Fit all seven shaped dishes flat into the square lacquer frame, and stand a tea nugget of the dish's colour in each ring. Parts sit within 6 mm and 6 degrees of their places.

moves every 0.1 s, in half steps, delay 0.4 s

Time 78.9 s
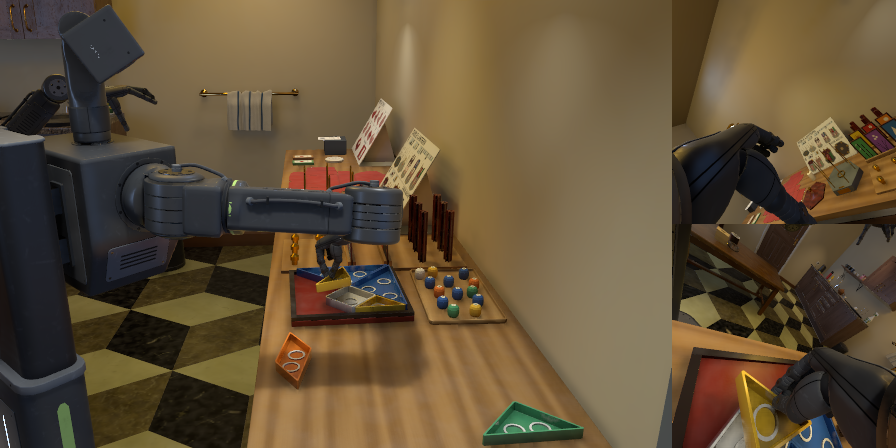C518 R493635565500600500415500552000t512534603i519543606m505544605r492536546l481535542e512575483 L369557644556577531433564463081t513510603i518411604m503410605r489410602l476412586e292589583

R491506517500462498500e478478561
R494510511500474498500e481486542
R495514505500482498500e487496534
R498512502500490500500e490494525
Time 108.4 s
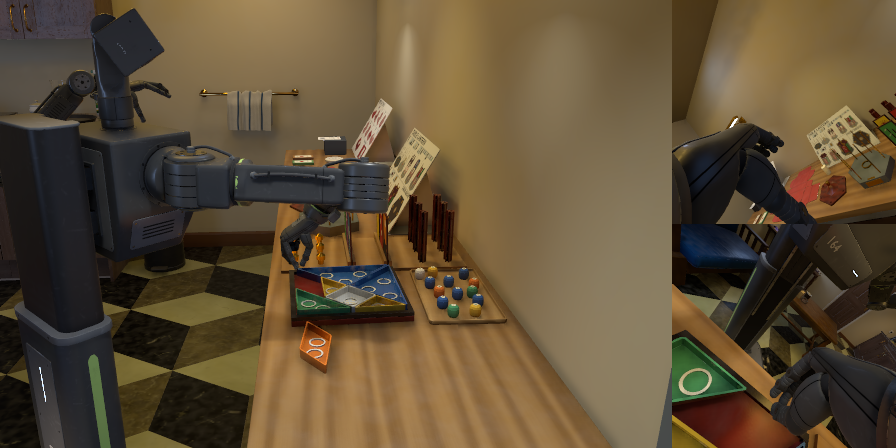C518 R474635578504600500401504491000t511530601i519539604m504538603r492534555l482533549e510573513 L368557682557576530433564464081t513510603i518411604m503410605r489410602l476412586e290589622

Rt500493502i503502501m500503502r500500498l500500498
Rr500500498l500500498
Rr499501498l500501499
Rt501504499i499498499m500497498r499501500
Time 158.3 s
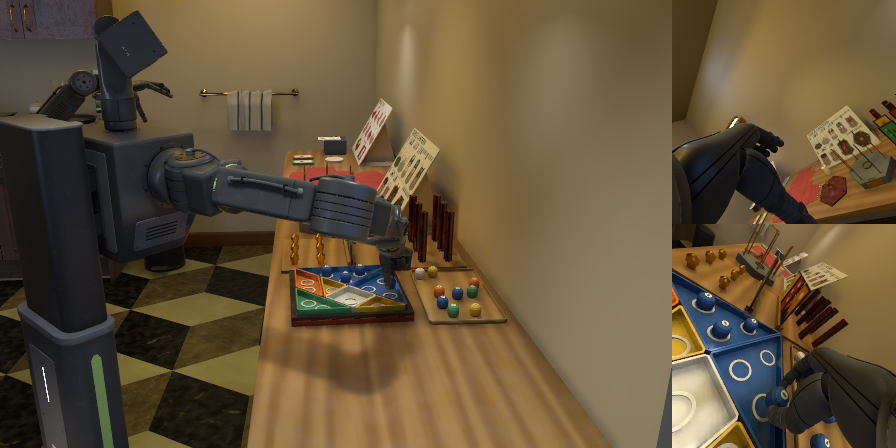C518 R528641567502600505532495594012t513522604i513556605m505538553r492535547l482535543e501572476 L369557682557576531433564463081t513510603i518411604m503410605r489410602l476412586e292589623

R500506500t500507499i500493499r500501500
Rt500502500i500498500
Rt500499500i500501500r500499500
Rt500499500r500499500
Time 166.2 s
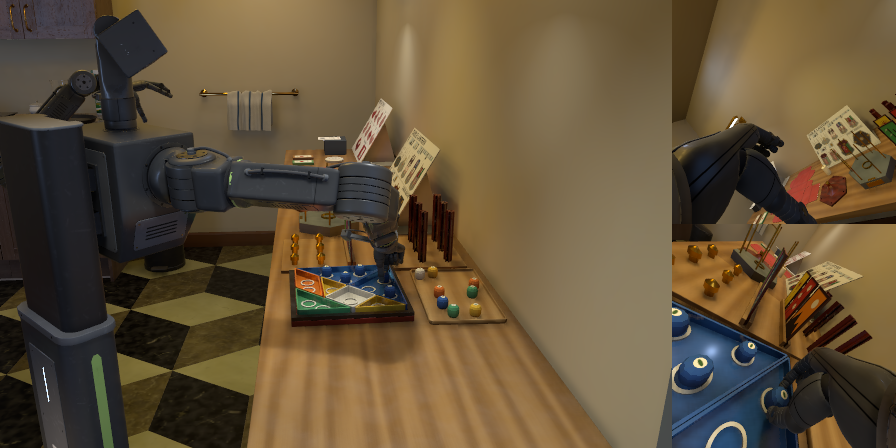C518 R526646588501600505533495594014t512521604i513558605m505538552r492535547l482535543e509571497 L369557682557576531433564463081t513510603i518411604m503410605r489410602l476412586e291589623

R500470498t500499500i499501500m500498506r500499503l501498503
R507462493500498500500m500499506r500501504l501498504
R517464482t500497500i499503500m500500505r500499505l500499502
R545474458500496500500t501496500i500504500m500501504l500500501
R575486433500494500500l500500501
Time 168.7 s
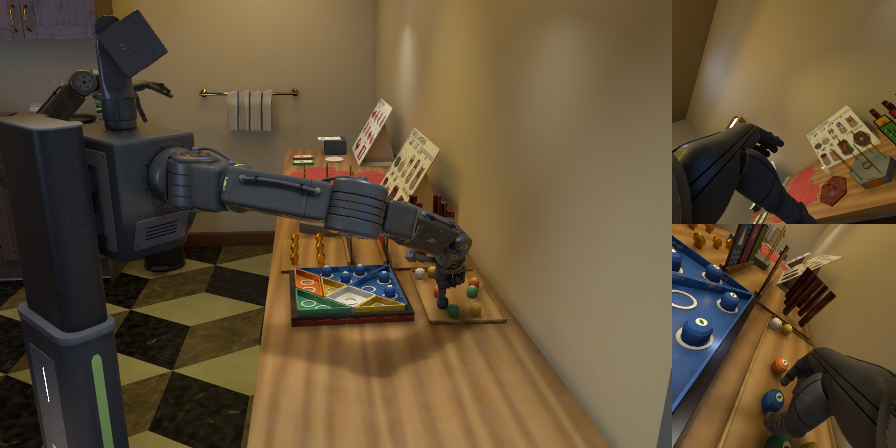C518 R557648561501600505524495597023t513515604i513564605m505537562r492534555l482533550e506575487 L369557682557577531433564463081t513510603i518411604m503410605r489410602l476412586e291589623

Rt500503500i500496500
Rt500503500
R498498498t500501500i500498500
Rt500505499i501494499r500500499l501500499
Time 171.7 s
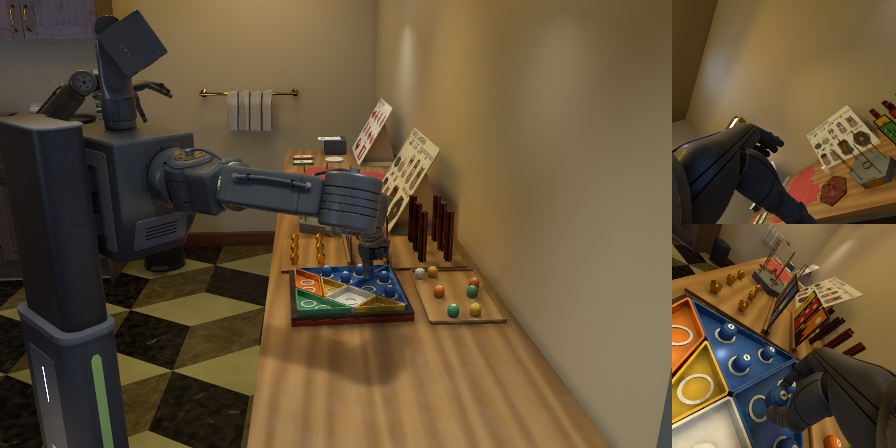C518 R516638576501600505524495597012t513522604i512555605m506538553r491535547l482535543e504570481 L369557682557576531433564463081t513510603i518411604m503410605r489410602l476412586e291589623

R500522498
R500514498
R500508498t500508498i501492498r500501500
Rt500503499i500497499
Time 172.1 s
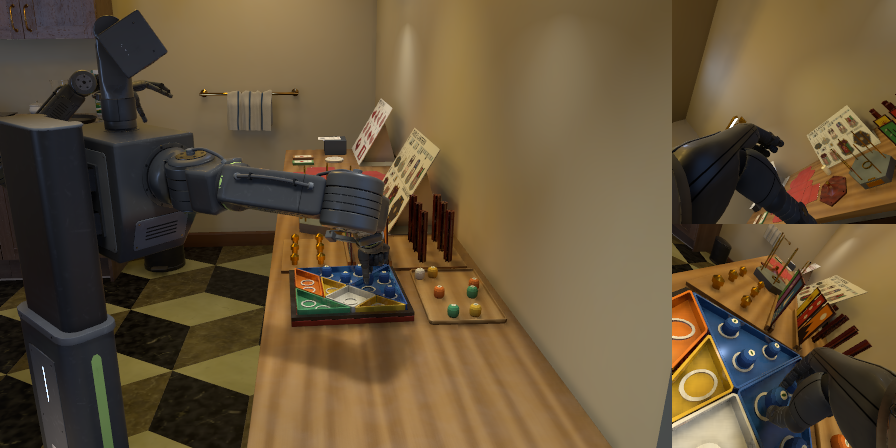C518 R516643576501600505524495597012t513522604i512555605m506538553r491535547l482535543e504571483 L369557682557577531433564463081t513510603i518411604m503410605r489410602l476412586e291589623

Rt500499500i500501500r500499500
Rt500499500i500501500r500499500
Rt500498500i500502500
Rt500498500i500502500
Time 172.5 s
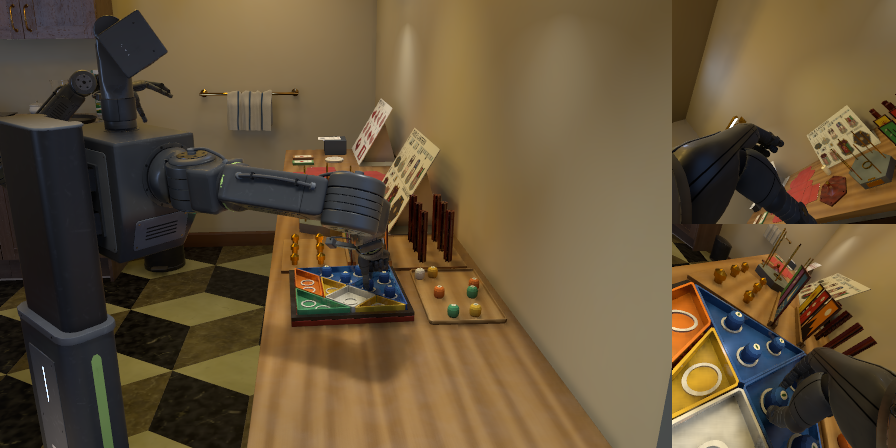C518 R516646576501600505524495597012t513522604i512555605m506538553r491535547l482535543e505572484 L369557682557576531433564463081t513510603i518411604m503410605r489410602l476412586e291589623

Rt500497500i500503500
Rt500499500i500503500m500499503r500500502l500500501
R498496500m500500505r500499505l501497503
R498484500m500500505r500499504l500499503
R500470498m499500505l500499504
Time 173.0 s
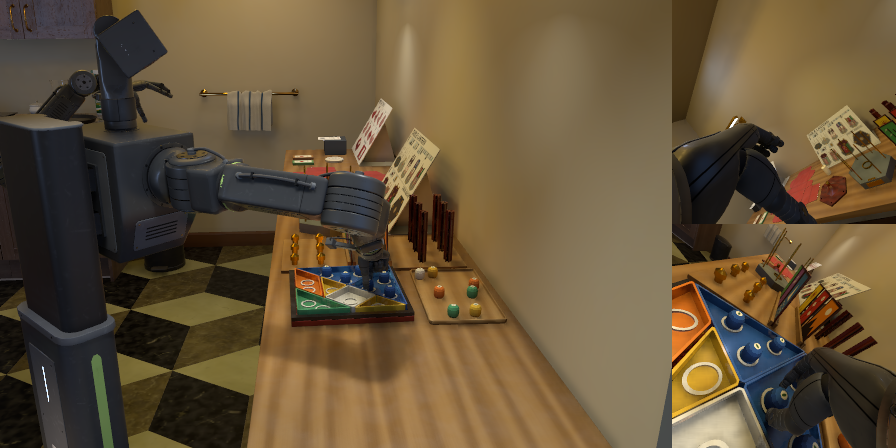C518 R516646576501600505524495597017t513519604i512558605m506538553r491535547l482536543e505572484 L369557682557576531433564463081t513510603i518411604m503410605r489410602l476412586e291589623

R507464495500502500500m499499504r500500502l500499503
R516464490500508500500t500497500i500502500m500500502
R542476480500520500500i500503500m500500502r500500502l501500502
R572486467500532500500t500497500r500500502
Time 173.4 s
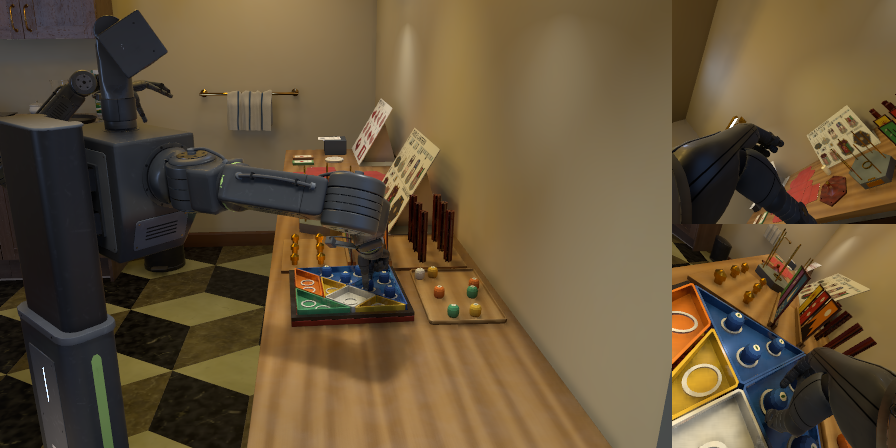C518 R516645576501600505524495597019t512518604i512561605m506538558r492534551l482534546e505572484 L369557682557577531433564463081t513510603i518411604m503410605r489410602l476412586e291589623

R607496452500546500500
R631498441500556500500r500500501
R644498433500564500500m500500501r500500501
R650498430500566498500e503494507 Le500502500
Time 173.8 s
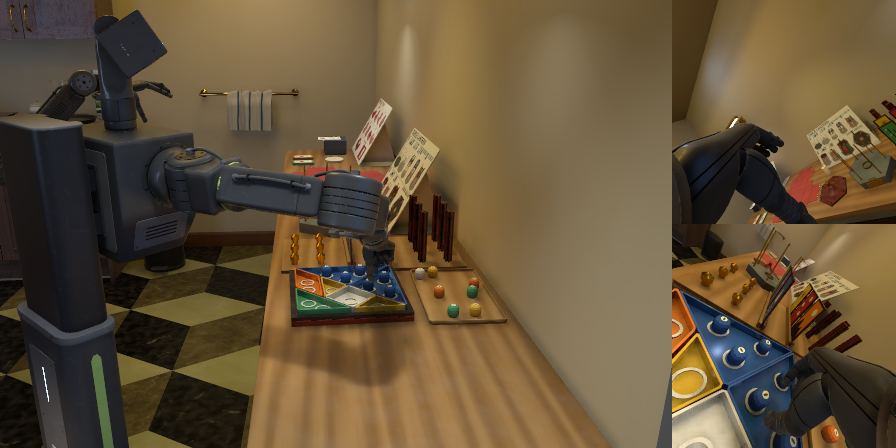C518 R520640575501600505531495595022t512516604i512564606m505537561r492534554l482533549e504571481 L369557682557576531433564463081t513510603i518411604m503410605r489410602l476412586e291589623

R652500431500568498500
R648500434500566498500
R626504443498556498500
R600510453498546498500
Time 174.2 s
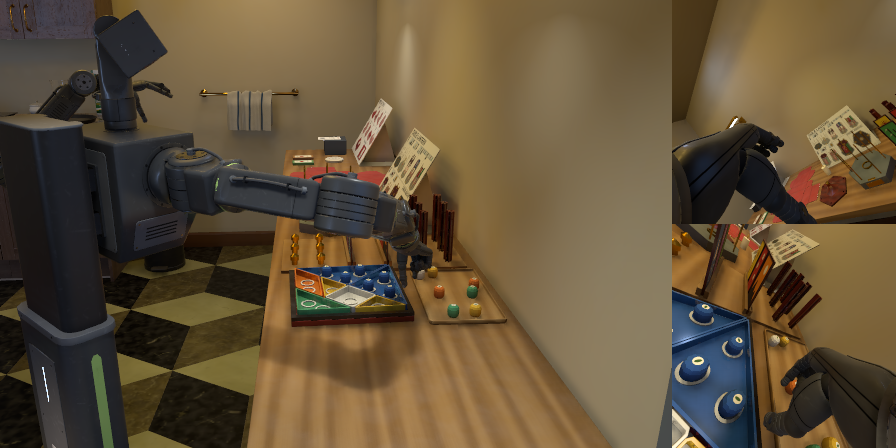C518 R542639565502600504560496580023t512515604i512564606m505537562r492534555l482533550e502571479 L369557682557576531433564463081t513510603i518411604m503410605r489410602l476412586e291589623

R568516468498530498500
R542518480499520496500
R520516489
R509510495500504498500
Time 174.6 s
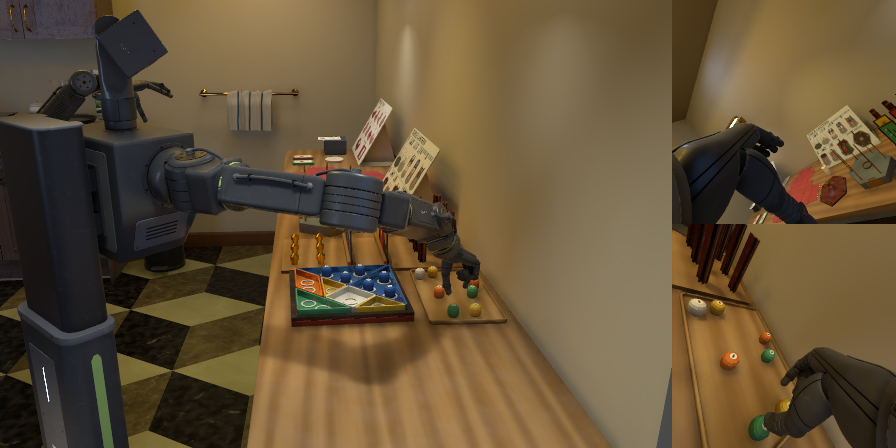C518 R566640555503600503584496554023t512515604i512564605m505537562r492534555l482533550e504571482 L369557682557577531433564463081t513510603i518411604m503410605r489410602l476412586e292589623

hold
hold
hold
R498510500
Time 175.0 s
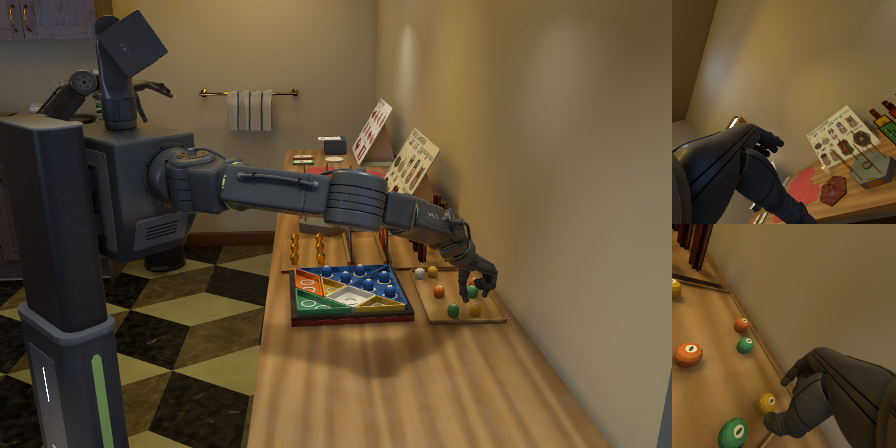C518 R573643551504600502590495544023t512515604i512564605m505537562r492534555l482533550e506571486 L369557682557577531433564463081t513510603i518411604m503410605r489410602l476412586e292589623

R498520500
R498526500
R498526500
R498522500
R498516500t500503500i500497500
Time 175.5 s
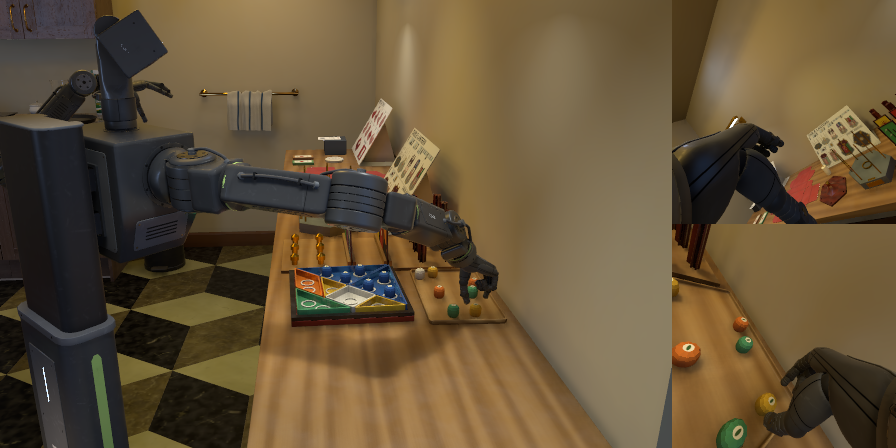C518 R574644551504600502590495544023t512515604i512564606m505537562r492534555l482533550e506572487 L369557682557576531433564463081t513510603i518411604m503410605r489410602l476412586e292589623

R498508500t500505500i500494500
R498504498
Rt500504500i500494500
Rt500504500i500494500
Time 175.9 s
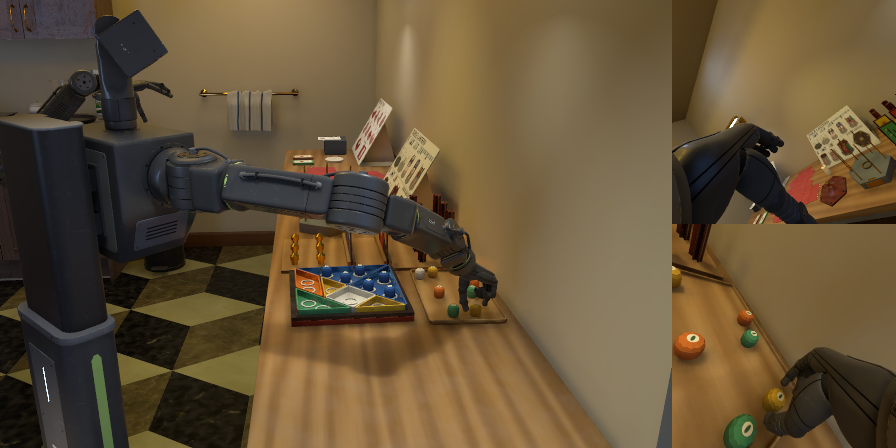C518 R574649551504600502590495544023t512515604i512564605m505537562r492534555l482533550e507573488 L369557682557577531433564463081t513510603i518411604m503410605r489410602l476412586e292589623

Rt500504500
Rt500501500
Rt500505499i501493498m500500499r500500499
Rt501510498i502489497m500500497r500500497l500500498
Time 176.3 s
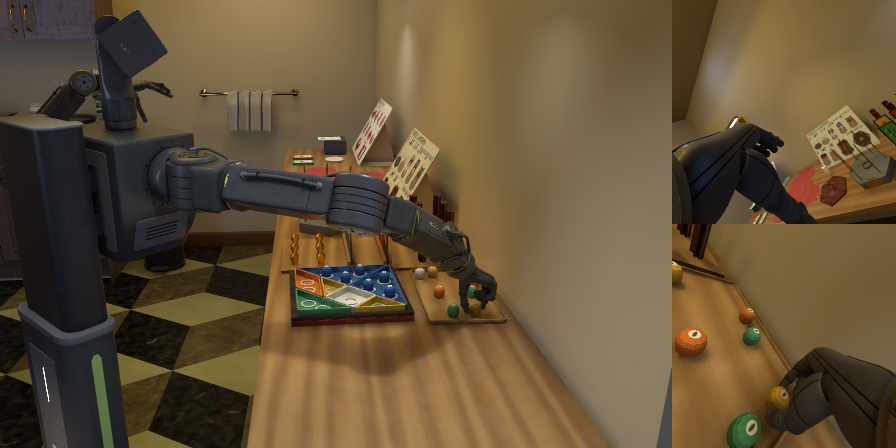C518 R573650551504600502590495544016t512519604i513558606m505537562r492534555l482533550e507573489 L369557682557577531433564463081t513510603i518411604m503410605r489410602l476412586e292589623

Rt501511497
R498496500t501512497i501489497m500500497l501500498
R498482500m500500497r500500498l501500498
R498464500r500500498
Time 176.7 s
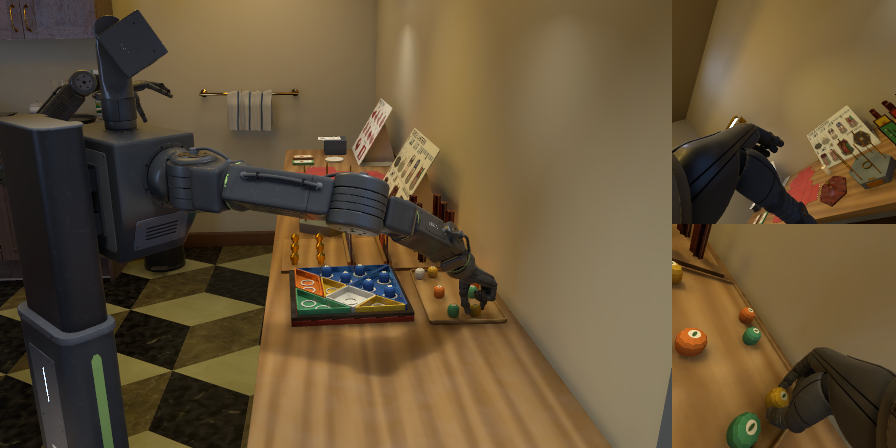C518 R573650551504600502590495544013t512520605i513556606m505537562r492534555l482533550e507573489 L369557682557576531433564463081t513510603i518411604m503410605r489410602l476412586e292589623

R492446499500502500500m500500497r500500498l500500498
R478436499500504500500
R447448500500508500500m500500498r500500498l500500498
R415464503500512500500m500500498r500501498
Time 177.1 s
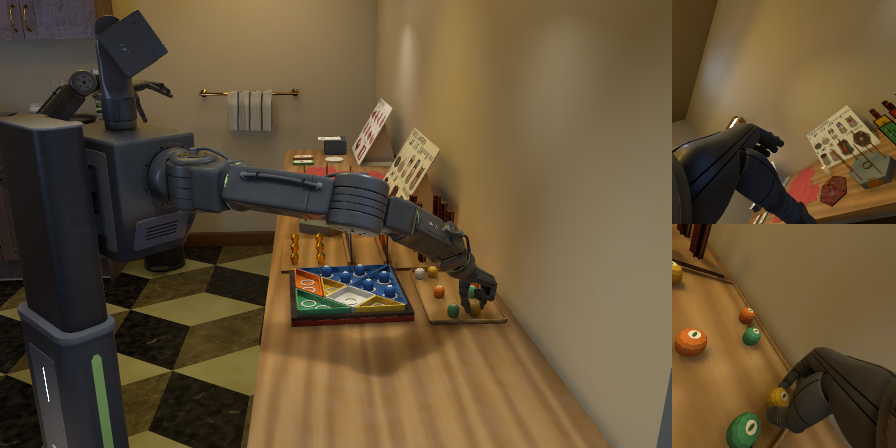C518 R573649551504600502590495544012t513521604i512555605m505537558r492533552l483533547e507573489 L369557682557577531433564463081t513510603i518411604m503410605r489410602l476412586e292589623

R382484502500516500500
R362492503500518500500
R350498503500520500500m500501498r500501499l500501499
R347498505500522502500
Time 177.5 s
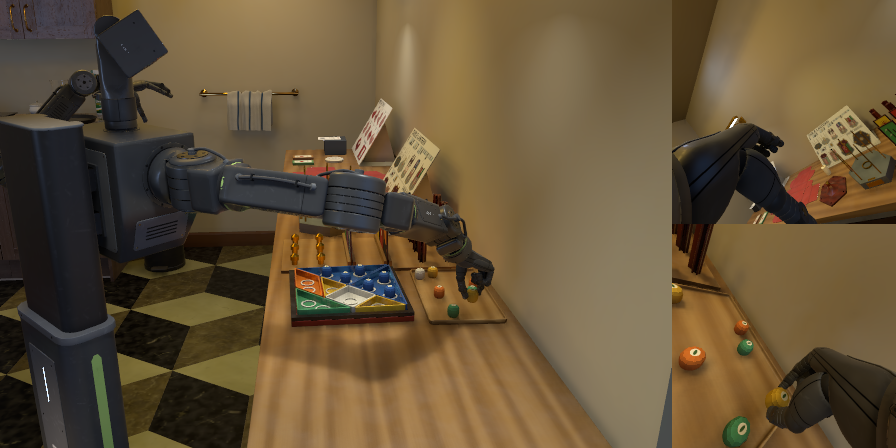C518 R570640551505600502591495542012t513521604i512555605m505537555r492533550l482533545e505571483 L369557682557577531433564463081t513510603i518411604m503410605r489410602l476412586e292589623

R356500504500520502500
R372500502500518502500
R399500500500514502500r499501499l500501499
R425500501500510502500
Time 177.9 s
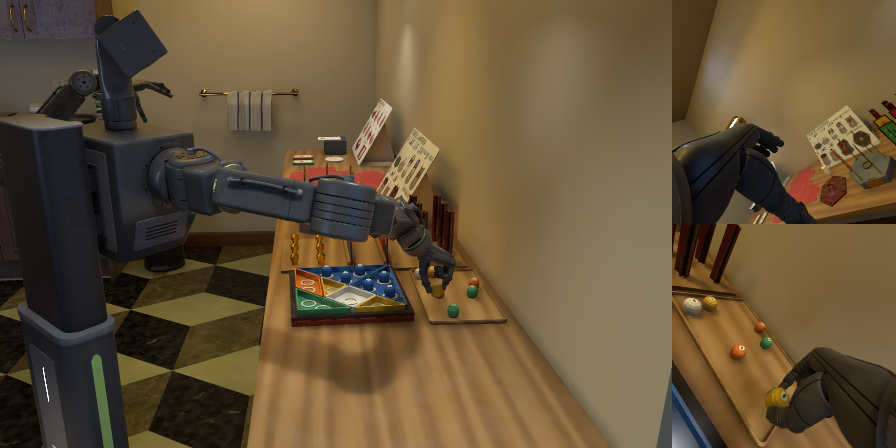C518 R549638552505600502594494533012t513521604i512555605m505537553r492534548l482534544e500572475 L369557682557577531433564463081t513510603i518411604m503410605r489410602l476412586e292589623

R453500501500506502500
R474502500
hold
R494500499
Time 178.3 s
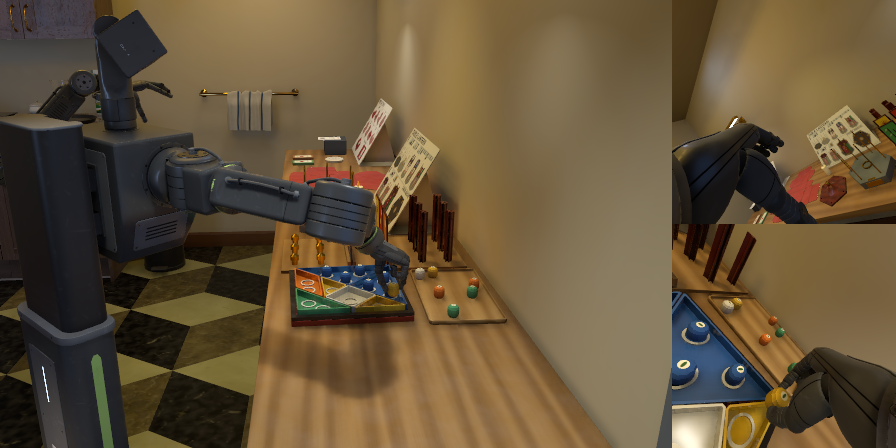C518 R527638553506600501597494522012t513521604i512555605m505538552r492535548l482535543e499573474 L369557682557577530433564463081t513510603i518411604m503410605r489410602l476412586e292589623

hold
hold
hold
R500510498
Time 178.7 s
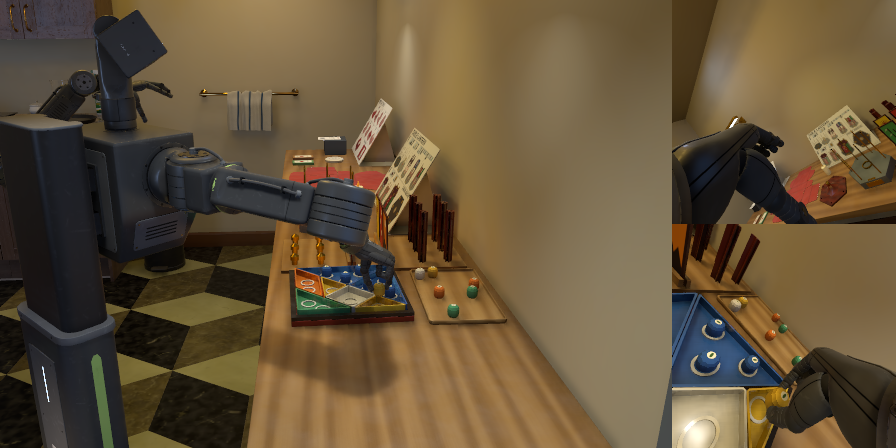C518 R521638553505600501598495519012t513521604i512555605m505538552r491536547l482535543e500573475 L369557682557577530433564463081t513510603i518411604m503410605r489410602l476412586e292589623

R500522498
R500532498
R500532498
R501528496
R500522498
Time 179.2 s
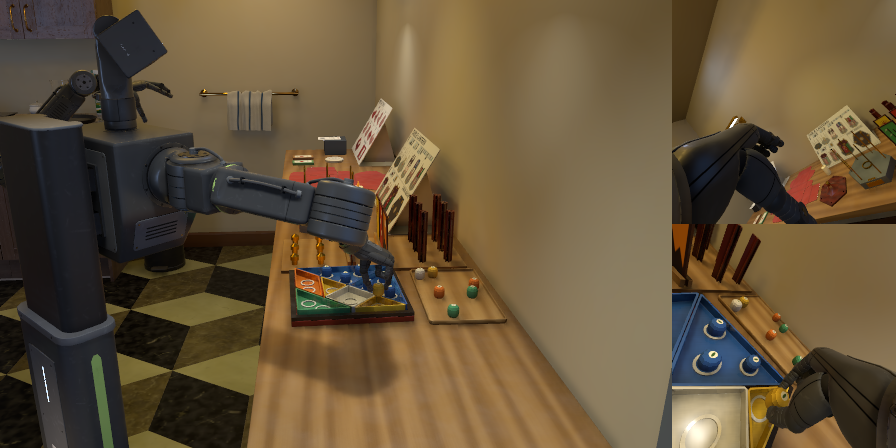C518 R521638553505600501598495519012t513521604i512555605m505538552r491536547l482535543e500573475 L369557682557576531433564463081t513510603i518411604m503410605r489410602l476412586e292589623

R498514498
R498508500t500508498i501491498
Rt500503499i500497499
Rt500499500i500501500
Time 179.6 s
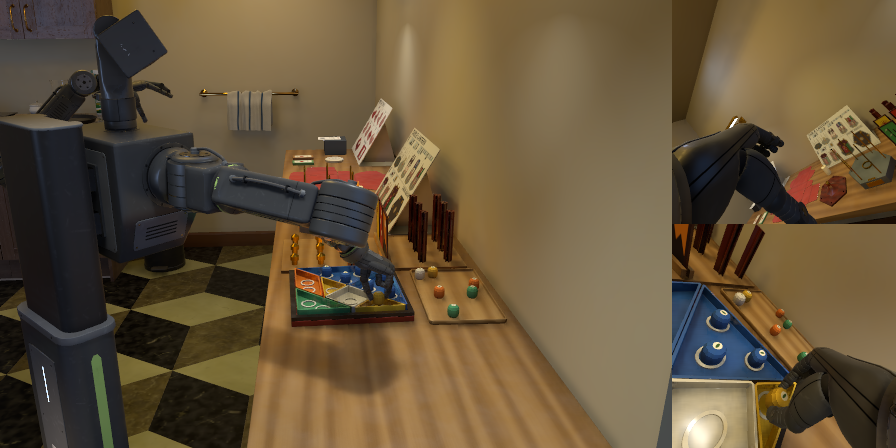C518 R521644553505600501598495519012t513521604i512555605m505538552r491536547l482535543e501574477 L369557682557577530433564463081t513510603i518411604m503410605r489410602l476412586e292589623

Rt500499500
Rt500498500i500502500
Rt500498500i500502500
hold
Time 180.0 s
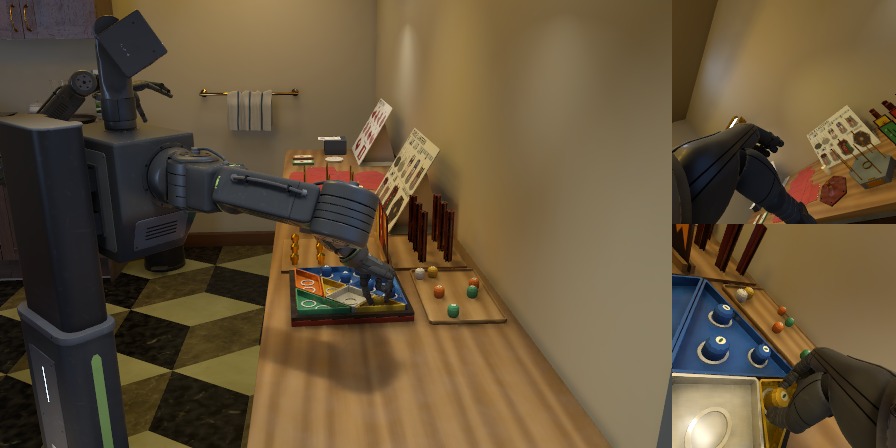C518 R521646553505600501598495519013t512521604i512555606m505538552r491536547l482535543e501574477 L369557682557577531433564463081t513510603i518411604m503410605r489410602l476412586e292589623

Rt501500500i500502500m500499503r500499502l500499501
R500496498t500501500
R500486498
R500472498r500500501l500500501
R502464502500498500500m500500503r500500502l501499502
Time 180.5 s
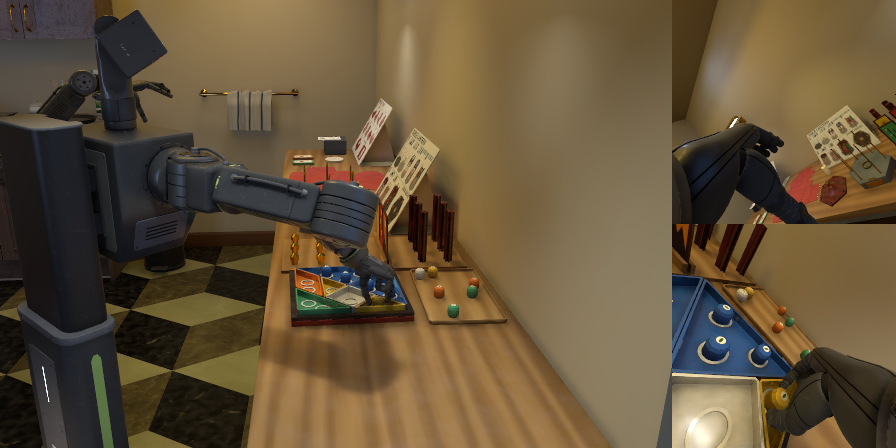C518 R521646553505600501598495519017t512518604i512558606m505538552r491536547l482535543e501574477 L369557682557577531433564463081t513510603i518411604m503410605r489410602l476412586e292589623

R504464511500494500500t500498500i500502500m500500505l501498503
R517474531500482500500t500495500i500504500m500500505l501498503
R534486556500468500500i500504500m500499503r500500502
R553494589500450500500m500500502
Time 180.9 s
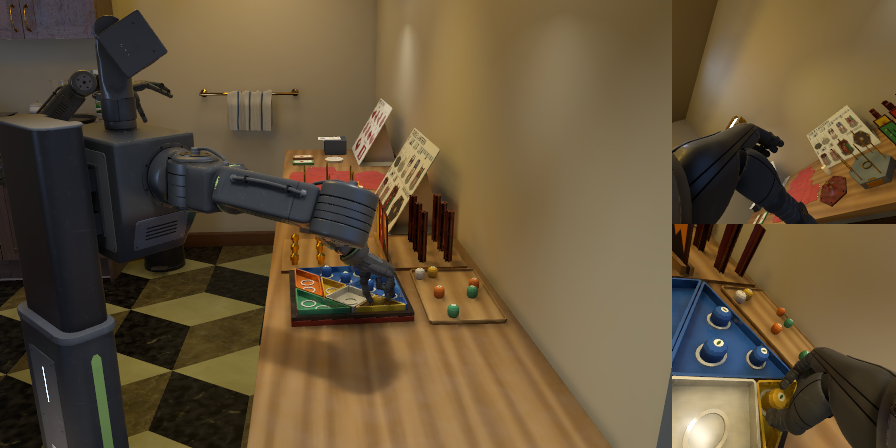C518 R521644553505600501598495519017t512519604i512560606m505537555r491535549l481534544e501574477 L369557682557577530433564463081t513510603i518411604m503410605r489410602l476412586e292589623

R565498613500436500500m500500502r500500502l500500502e534492568
R573498627502428500500e536488582
R577498631502426498500r500500502
R579496632504426499500
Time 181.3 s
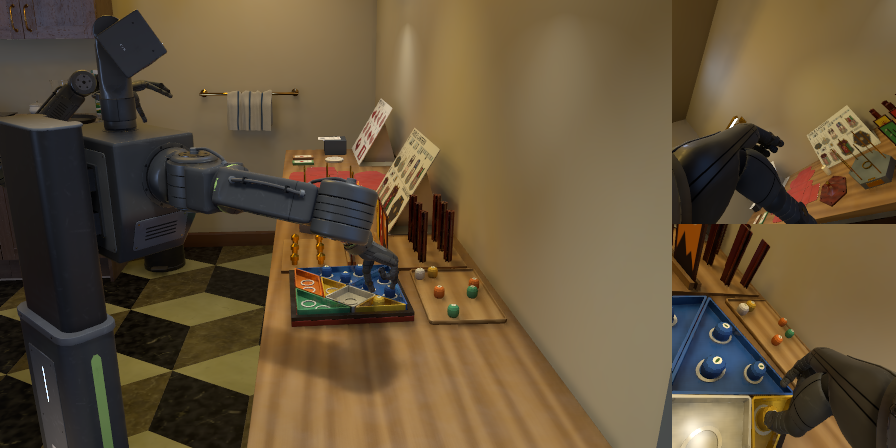C518 R524639557504600501596495528022t512515604i512563606m505537560r491534551l482532547e502573478 L369557682557576531433564463081t513510603i518411604m503410605r489410602l476412586e292589623

R575498629504428499500l500501501
R568502612504438499500r500500501
R555508591505450497500
R539516563505466497500r500499501
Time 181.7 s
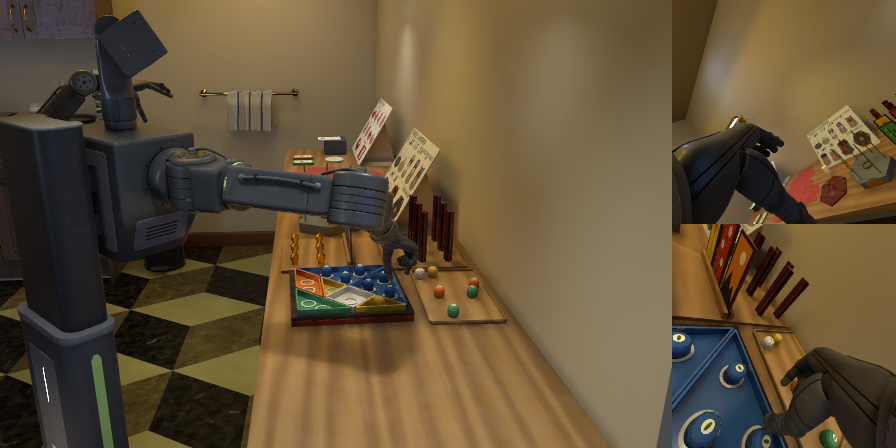C518 R535640578503600502578497563024t512514604i512564606m505537562r491534554l482532549e508572491 L369557682557577531433564463081t513510603i518411604m503410605r489410602l476412586e292589623

R522520538505480497500
R512518516
R505512505502496498500
hold
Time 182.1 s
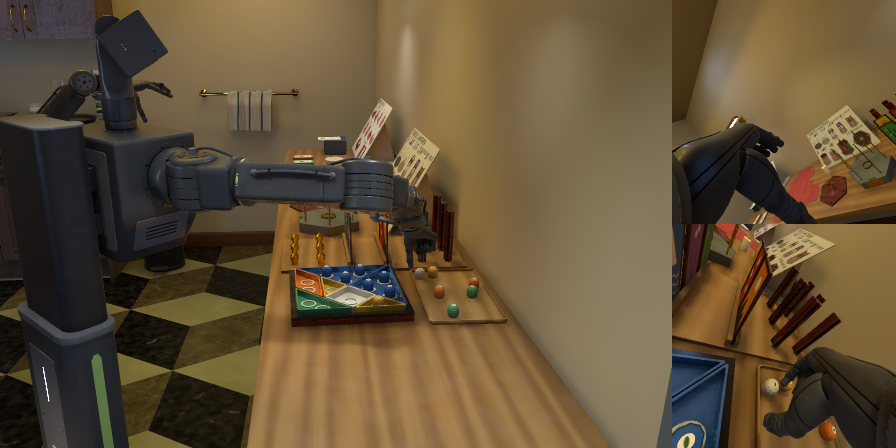C518 R547640598501600503549497587024t512514604i512564606m505537562r491534555l482533550e511571510 L369557683557577531433564463081t513510603i518411604m503410605r489410602l476412586e292589623

hold
hold
hold
R498508498
